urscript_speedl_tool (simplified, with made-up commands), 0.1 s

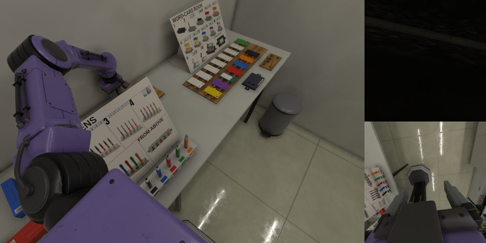R 346 254 83, 0 100 0, 81 0 -59, 94. L -332 648 624, -6 100 4, 63 1 78, 26. Base. Head 36 54. Camera 671, 0 81 59, 100 0 0

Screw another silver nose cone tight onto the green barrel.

right: speedl(in_tool([0.000, 0.000, 0.000, 0.00, 0.00, 0.00]), a=5)
right: rq_move(0)
left: speedl(in_tool([0.000, 0.000, 0.000, 0.00, 0.00, 0.00]), a=5)
left: rq_move(255)
set_base([0.000, 0.000, 0.00])
set_head([0.00, 0.00])
